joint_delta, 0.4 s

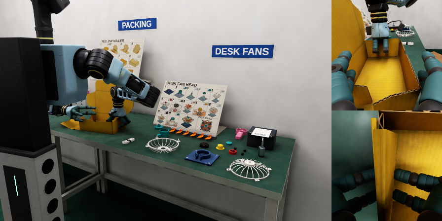R joints 51 31 -73 97 58 -86 -29, 436 -85 12, 1 5 -100, -1 100 5, 17, tips 19 -17 107, 19 16 106, -19 15 106, -19 -17 106. L joints 11 46 -37 89 138 -63 -20, 409 101 91, 3 -100 -8, -100 -2 -8, 112, tips 19 66 131, 19 -66 131, -19 -66 131, -19 66 131. Torso joints 716. Base. Camera -736 -784 455, 92 32 -24, 33 -94 0

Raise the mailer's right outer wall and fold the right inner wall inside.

R498500500497501503496498t500501500i500498501m500498500r500504500 L484547524584512529547500t500497500i500503500m500503501r500499501 B500500500
